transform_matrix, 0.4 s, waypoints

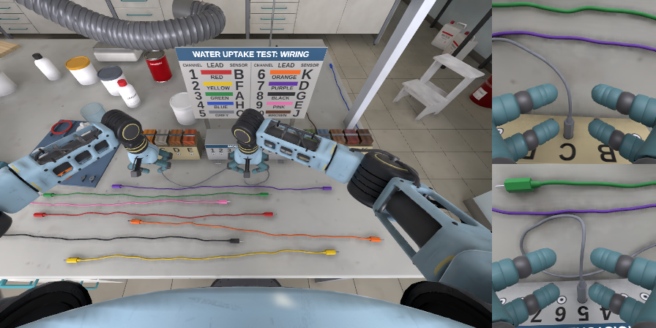R 488 -5 67, 6 0 -100, 4 100 0, 26, tips 19 -22 109, 19 21 109, -19 21 109, -19 -21 109. L 490 315 65, 6 0 -100, -6 100 0, 26, tips 19 21 109, 19 -21 109, -19 -21 109, -19 21 109. Base. Head 0 56. Camera 125 2 643, 55 0 -83, 0 -100 0
right matrix: -0.997 0.043 0.065 0.488 0.043 0.999 -0.004 -0.005 -0.065 -0.001 -0.998 0.067; gripper: 0.026; thumb: 0.019 -0.022 0.109; index: 0.019 0.021 0.109; middle: -0.019 0.021 0.109; ring: -0.019 -0.021 0.109
left matrix: -0.997 -0.055 0.062 0.490 -0.055 0.998 0.004 0.315 -0.062 0.001 -0.998 0.065; gripper: 0.026; thumb: 0.019 0.021 0.109; index: 0.019 -0.021 0.109; middle: -0.019 -0.021 0.109; ring: -0.019 0.021 0.109
base: 0.000 0.000 0.000
head: 0.001 0.981

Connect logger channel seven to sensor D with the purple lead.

right matrix: -0.854 0.520 0.012 0.465 0.520 0.854 -0.015 -0.075 -0.018 -0.007 -1.000 0.073; gripper: 0.028; index: 0.019 0.022 0.109; middle: -0.019 0.022 0.109; ring: -0.019 -0.022 0.109
left matrix: -0.858 -0.513 0.014 0.469 -0.513 0.858 0.012 0.346 -0.018 0.003 -1.000 0.072; gripper: 0.028; thumb: 0.019 0.022 0.109; index: 0.019 -0.022 0.109; middle: -0.019 -0.023 0.109; ring: -0.019 0.022 0.109
head: 0.003 0.979
